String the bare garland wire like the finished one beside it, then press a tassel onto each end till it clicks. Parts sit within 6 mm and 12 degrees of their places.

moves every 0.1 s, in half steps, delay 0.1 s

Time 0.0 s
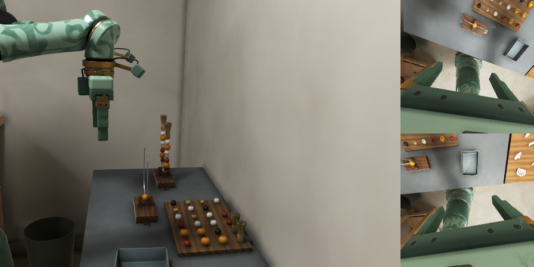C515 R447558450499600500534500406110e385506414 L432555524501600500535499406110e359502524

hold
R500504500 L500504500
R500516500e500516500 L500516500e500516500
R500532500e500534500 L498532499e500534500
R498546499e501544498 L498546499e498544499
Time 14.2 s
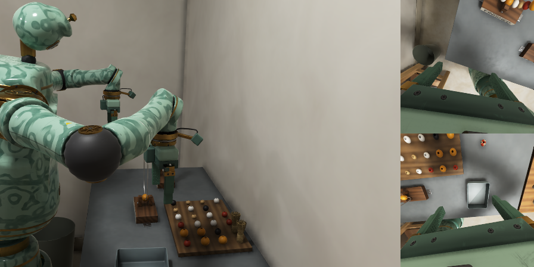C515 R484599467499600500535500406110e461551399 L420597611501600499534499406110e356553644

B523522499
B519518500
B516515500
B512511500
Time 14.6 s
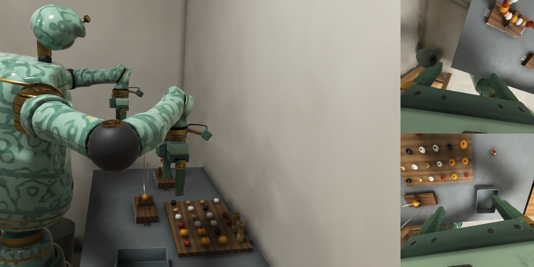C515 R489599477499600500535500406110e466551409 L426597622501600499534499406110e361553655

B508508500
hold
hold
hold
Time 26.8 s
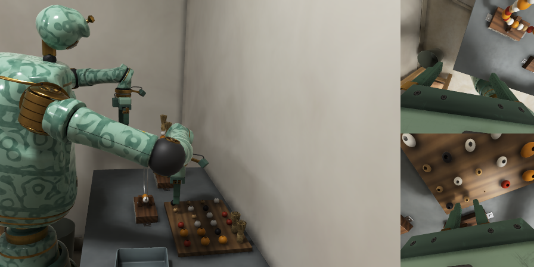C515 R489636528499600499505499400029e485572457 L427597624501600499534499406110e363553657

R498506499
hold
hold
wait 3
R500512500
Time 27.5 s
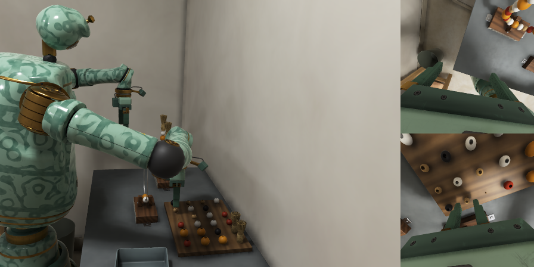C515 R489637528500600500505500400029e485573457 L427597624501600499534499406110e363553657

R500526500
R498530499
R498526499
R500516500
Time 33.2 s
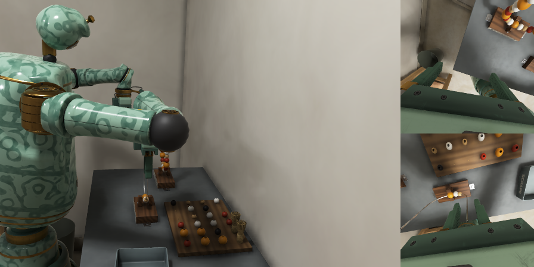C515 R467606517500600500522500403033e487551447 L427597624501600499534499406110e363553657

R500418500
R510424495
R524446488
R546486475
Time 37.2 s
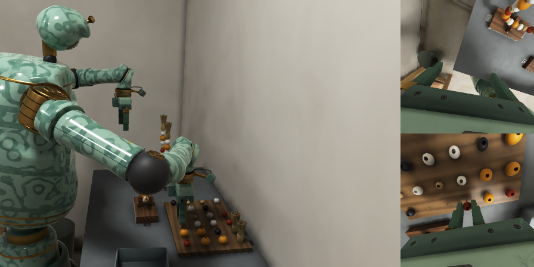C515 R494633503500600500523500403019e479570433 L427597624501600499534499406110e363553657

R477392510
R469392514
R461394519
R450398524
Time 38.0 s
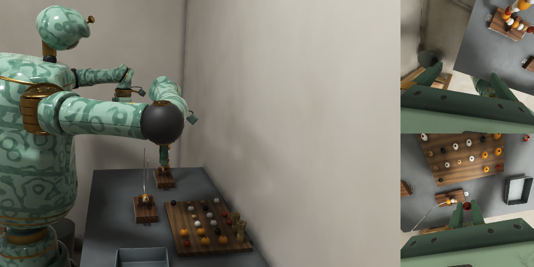C515 R476592512500600500522500403019e485543441 L427597624501600499534499406110e363553657

R442476529
R458504520
R479522511
R492522503
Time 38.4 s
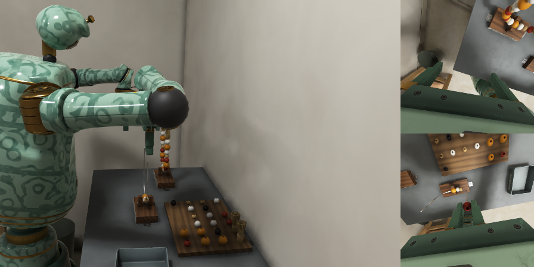C515 R467591517500600499523499403019e486541447 L427597624501600499534499406110e363553657

hold
R498502499
hold
hold
R501502498
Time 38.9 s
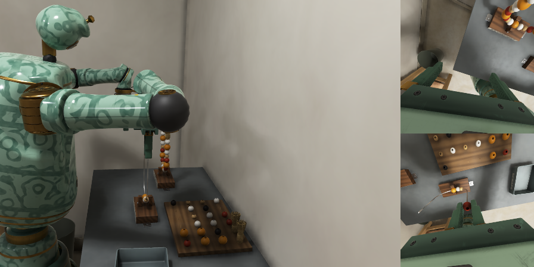C515 R466593517500600500523500403019e487542447 L427597624501600499534499406110e363553657

R501506498
R500510500
R500510500
R500510500
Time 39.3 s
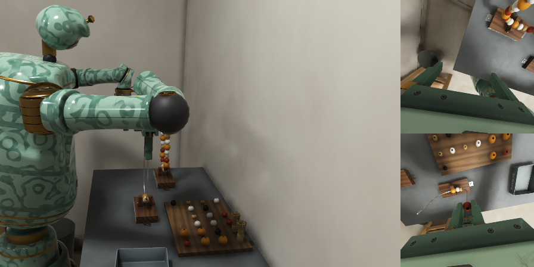C515 R467595517500600500522500403019e487543447 L427597624501600499534499406110e363553657

R498510499
R498508499
hold
hold
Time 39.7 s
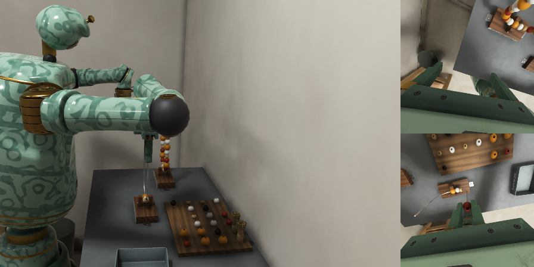C515 R467596517500600500523500403019e487544447 L427597624501600499534499406110e363553657

hold
R500514500
R500530500502498501500
R500542500
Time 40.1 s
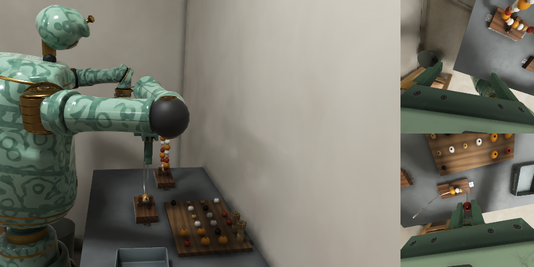C515 R467600517499600500523500403019e487547447 L427597624501600499534499406110e363553657

R498546499e500542500
R498542499e499540502
R500534500
R500522500
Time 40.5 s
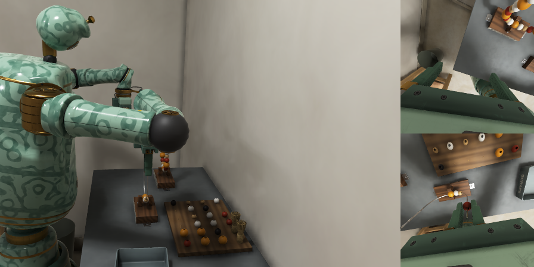C515 R467608517499600500523501403019e487554447 L427597624501600499534499406110e363553657

R499512497500500500513
hold
R500500500
hold
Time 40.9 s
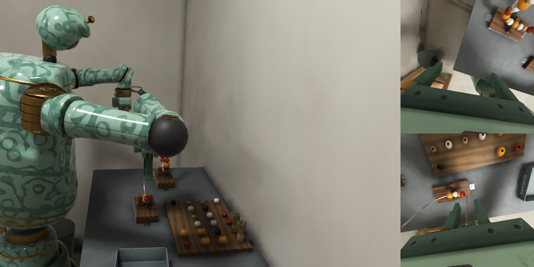C515 R467610517499600500523501403032e487556447 L427597624501600499534499406110e363553657

R500496500500500500506
R498484499
R498466499
R498440499
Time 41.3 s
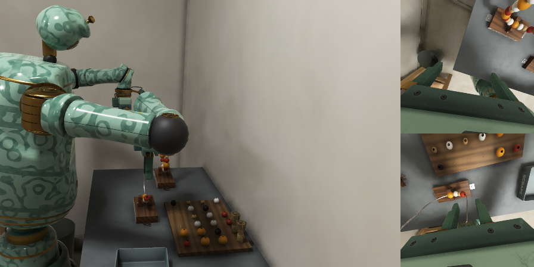C515 R467607517499600500523501403038e487553447 L427597624501600499534499406110e363553657

R501420498
R507422494
R514440486e493464480
R535472468e488494459
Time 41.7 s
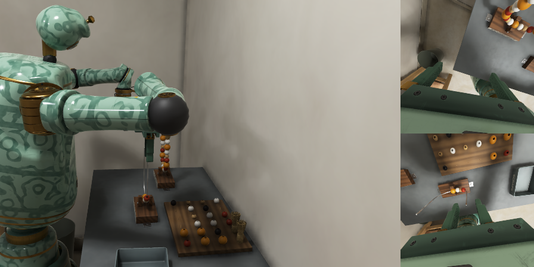C515 R468592515499600501523501403038e486542445 L427597624501600499534499406110e363553657

R554500452e483516444
R565528441e478538434
R567548442
R564564445499500497500
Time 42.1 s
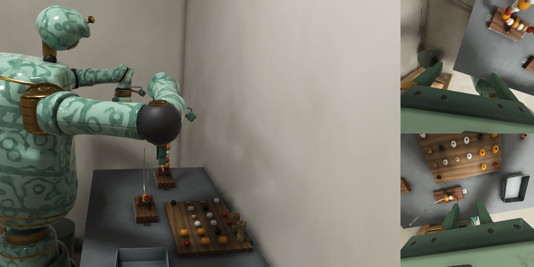C515 R481596504499600501523501403038e481548432 L427597624501600499534499406110e363553657

R558574449
R552580453
R545586459
R538594467
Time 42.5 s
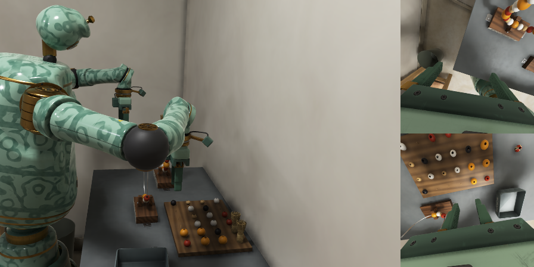C515 R492613495499600500523500403038e476559424 L427597624501600499534499406110e363553657

R531598473
R520590482
R512578490
R506558496
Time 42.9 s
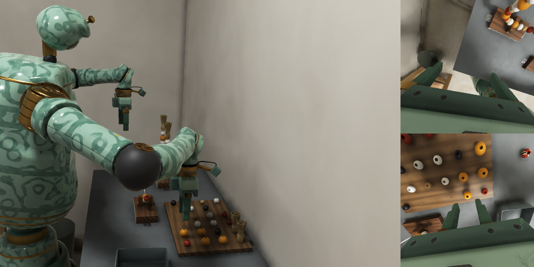C515 R497632490499600500523500403038e473568422 L427597624501600499534499406110e363553657

R501538498
R499518502
hold
hold
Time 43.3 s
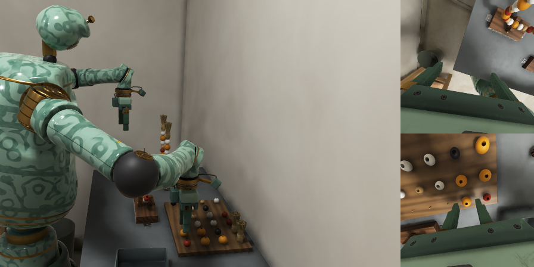C515 R498637490500600500523500403038e473570423 L427597624501600499534499406110e363553657

R498498499
hold
hold
hold
R500514500
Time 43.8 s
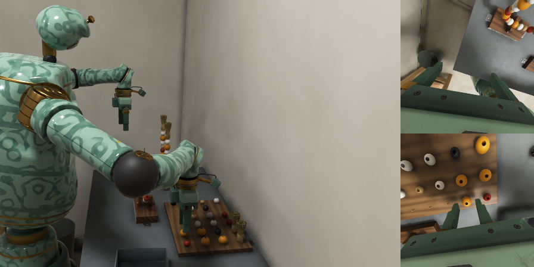C515 R497637490500600500523500403038e473570423 L427597624501600499534499406110e363553657

R498526499
R498530499
R498526499
R500516500
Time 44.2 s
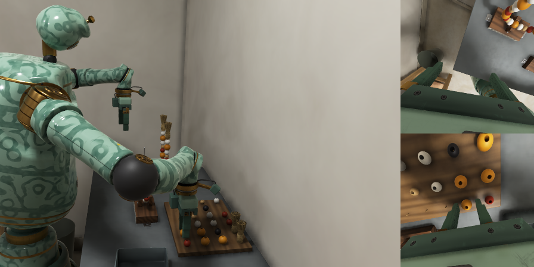C515 R497643490500600500523500403038e473573424 L427597624501600499534499406110e363553657

R500506500
hold
R498500499
R498500499500500500462
hold
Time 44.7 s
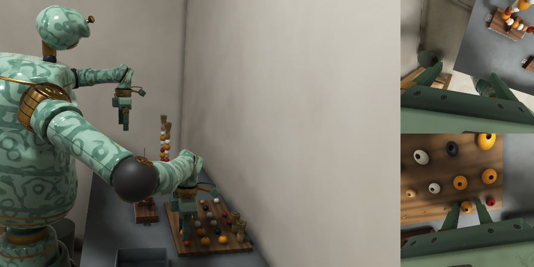C515 R497644490500600500523500403036e472573424 L427597624501600499534499406110e363553657

hold
hold
R500488500
R500470500
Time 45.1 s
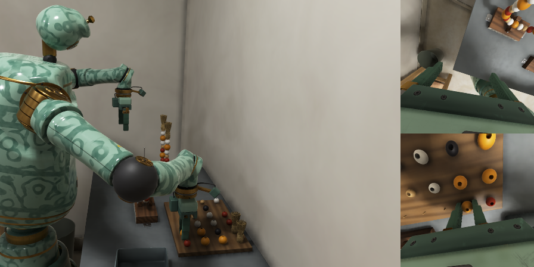C515 R497643490500600500523500403024e472573424 L427597624501600499534499406110e363553657

R497442503
R491410507
R480392514
R472390524
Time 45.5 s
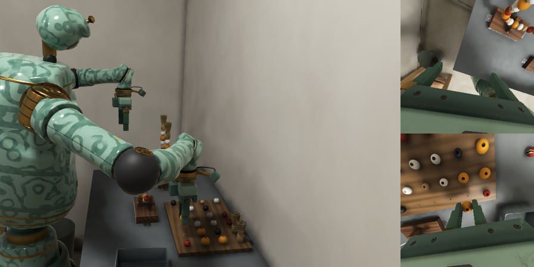C515 R495626492500600501523501403024e474565422 L427597624501600499534499406110e363553657

R463394531
R456398537
R450404543
R443412549
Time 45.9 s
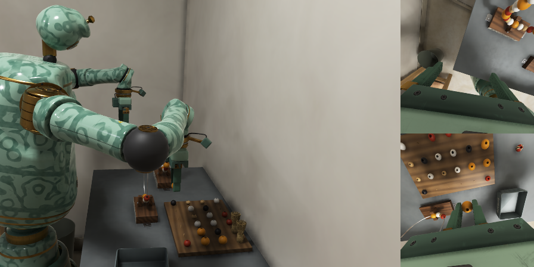C515 R487605499500600500523500403024e479554427 L427597624501600499534499406110e363553657

R436418555
R431426559
R431448559
R436476555
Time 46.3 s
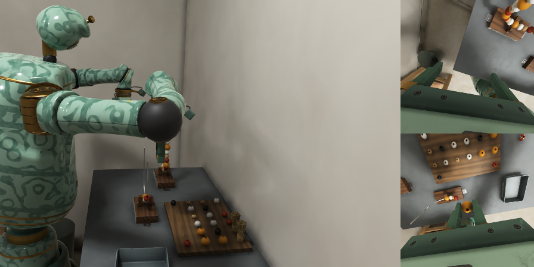C515 R473590511501600500523500403024e484542440 L427597624501600499534499406110e363553657

R453502540e516496549
R473520522
R488522508
R497512501
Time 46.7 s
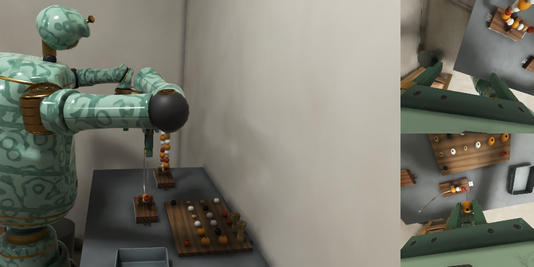C515 R467593517500600500523500403024e487542447 L427597624501600499534499406110e363553657

hold
hold
R500500500
R498504499
R497508501
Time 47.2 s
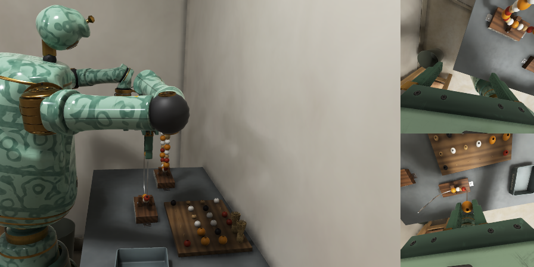C515 R467593517500600500523500403024e487543447 L427597624501600499534499406110e363553657

R498510499
R500512500
R500512500
R498510499
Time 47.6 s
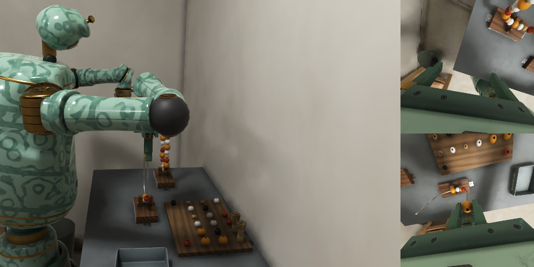C515 R467596517500600500523500403024e487545447 L427597624501600499534499406110e363553657

hold
hold
hold
R500514500
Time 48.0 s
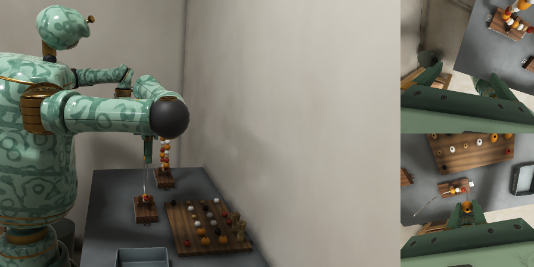C515 R466597517500600500523500403024e487545447 L427597624501600499534499406110e363553657

R500530500502502501500
R500544500
R500550500500500500500
R498546499e499542502
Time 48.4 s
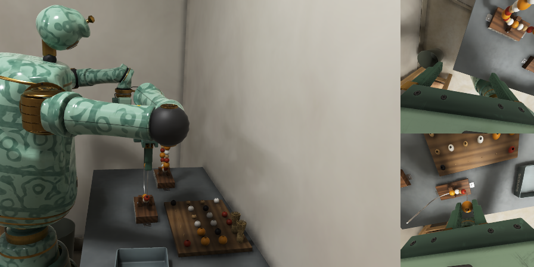C515 R466605517499600500523501403024e487552447 L427597624501600499534499406110e363553657

R498536499
R500522500
R500512500500500500513
hold
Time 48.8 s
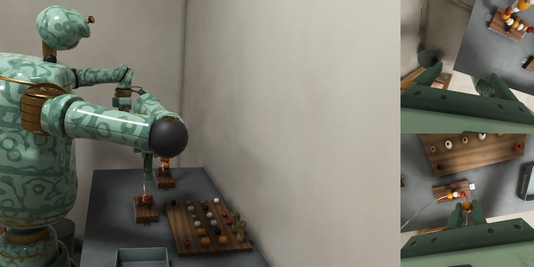C515 R466611517499600500523500403029e487557447 L427597624501600499534499406110e363553657

hold
hold
R498496499500500500496
R498482499
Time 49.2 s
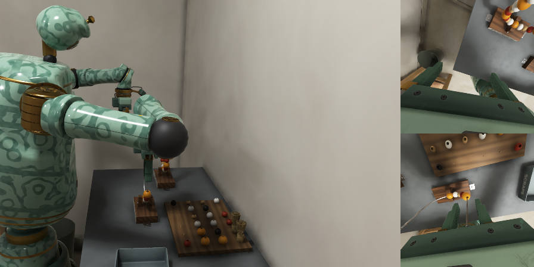C515 R466611517499600500523500403033e487557447 L427597624501600499534499406110e363553657

R498460499
R500432500
R501414498
R508418490
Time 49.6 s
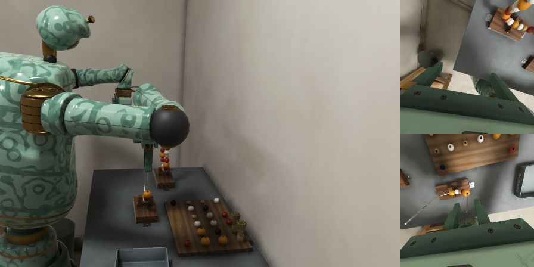C515 R466598517499600500523501403033e487546447 L427597624501600499534499406110e363553657

R517438479
R535474458e484498451
R550508440
R559538428500500500500
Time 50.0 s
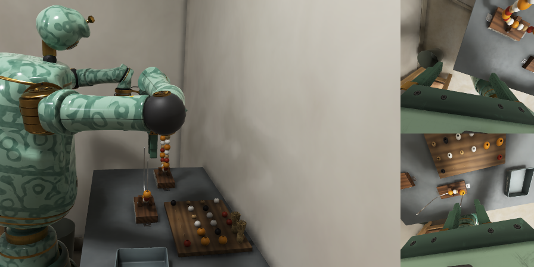C515 R473591509499600500523501403033e483544437 L427597624501600499534499406110e363553657

R562554427
R559566428
R558572432
R554578435
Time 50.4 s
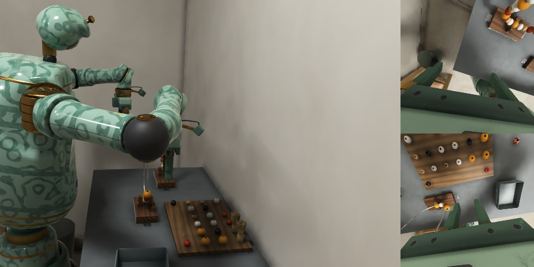C515 R486605494499600501523501403033e476554422 L427597624501600499534499406110e363553657

R551582438
R547586443
R544588450
R536588460
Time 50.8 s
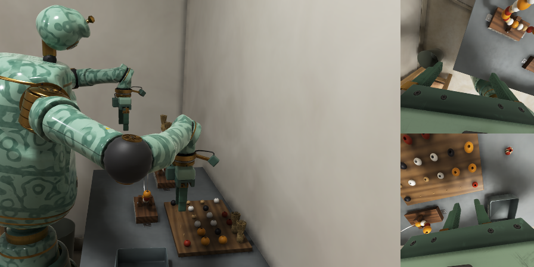C515 R496623482499600501523501403033e469562415 L427597624501600499534499406110e363553657

R527580469
R515560482
R505540493
R500520500
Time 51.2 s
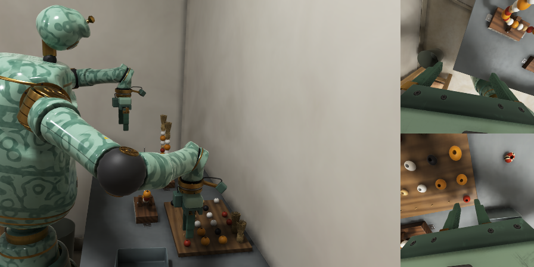C515 R500636477499600501523501403033e467566414 L427597624501600499534499406110e363553657

hold
R499500502
hold
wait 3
R500514500
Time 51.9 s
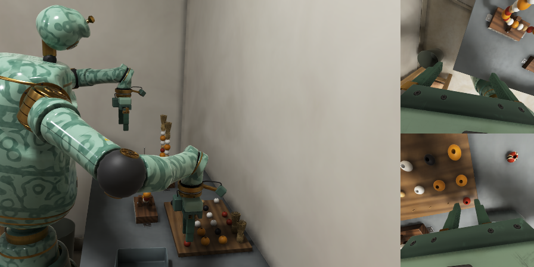C515 R500637477499600501523501403033e467567414 L427597624501600499534499406110e363553657

R500526500
R498530499
R497524501
R498516499
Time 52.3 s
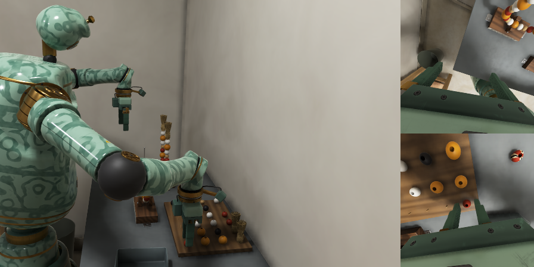C515 R500642477499600501523501403033e467569415 L427597624501600499534499406110e363553657

R500508500
hold
hold
R500498500500500500467
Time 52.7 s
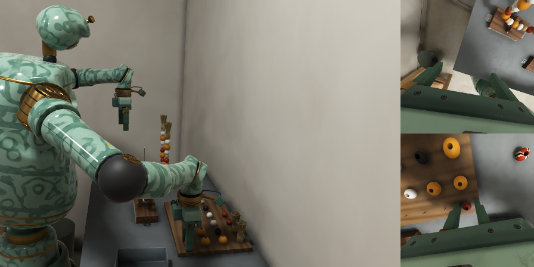C515 R500644478499600501523501403033e467570416 L427597624501600499534499406110e363553657

hold
hold
hold
R498496499
R498484499
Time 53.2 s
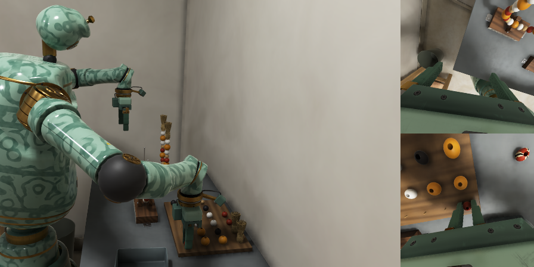C515 R500644478499600501523501403019e467570416 L427597624501600499534499406110e363553657

R497464501
R493436508
R485414516
R475404527
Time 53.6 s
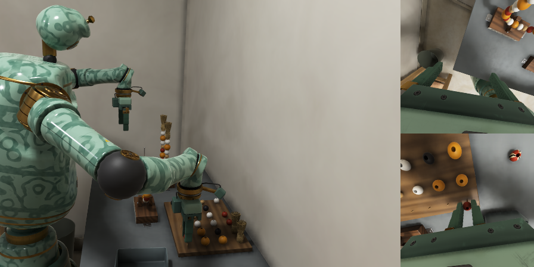C515 R499634479500600501523501403019e468565414 L427597624501600499534499406110e363553657

R466404539
R459406546
R455412551
R450418558
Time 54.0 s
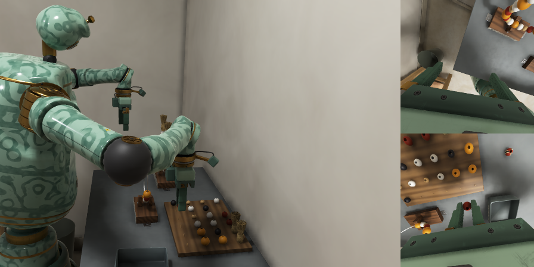C515 R492614487500600501523501403019e472558418 L427597624501600499534499406110e363553657

R447422561
R444426564
R440432567
R439442571
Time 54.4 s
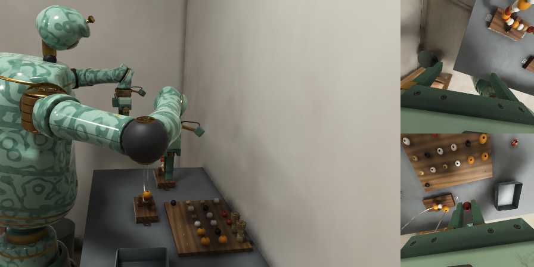C515 R481598500500600500523500403019e480548430 L427597624501600499534499406110e363553657

R439452571
R444472562
R455492551
R473512531e512512541
